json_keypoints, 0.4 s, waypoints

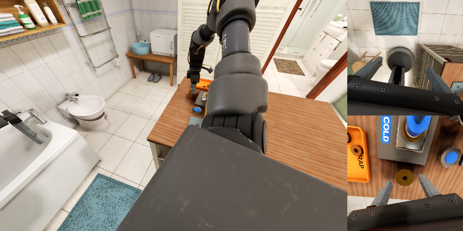R 344 -723 76, 0 1 -100, -49 87 0, 68. L 457 10 285, 0 0 -100, 0 -100 0, 110. Base. Head -59 46. Camera 92 -70 542, 36 -60 -72, -86 -52 0
{"right": {"points": [344.0, -723.5, 195.5, 365.6, -761.1, 75.4, 322.7, -684.7, 75.7]}, "left": {"points": [457.1, 9.4, 404.8, 457.0, -55.5, 284.8, 456.9, 74.5, 284.9]}, "base": [0.0, 0.0, 0.000], "head": [-1.028, 0.800]}

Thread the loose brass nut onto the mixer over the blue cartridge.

{"right": {"points": [343.5, -724.0, 150.2, 365.5, -761.4, 30.1, 321.9, -685.3, 30.4]}, "left": {"points": [457.2, 9.6, 404.8, 457.1, -55.3, 284.7, 457.0, 74.7, 284.8]}}
